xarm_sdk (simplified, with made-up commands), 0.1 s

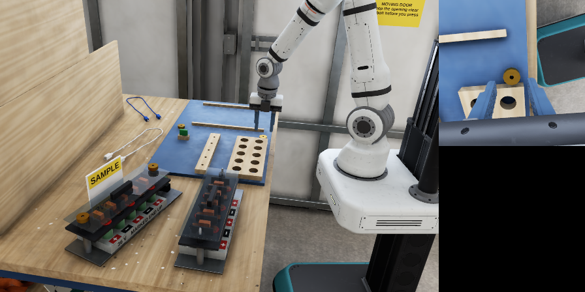R 338 -220 62, 0 0 -100, -98 20 0, 42. Camera 550 1066 667, -4 -88 -47, -100 3 2
arm.set_servo_cartesian([338.5, -220.3, 62.1, -179.9, 0.1, -101.7])
arm.set_gripper_position(327)

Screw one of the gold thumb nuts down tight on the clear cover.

arm.set_servo_cartesian([339.2, -219.8, 57.2, -179.9, 0.0, -101.8])
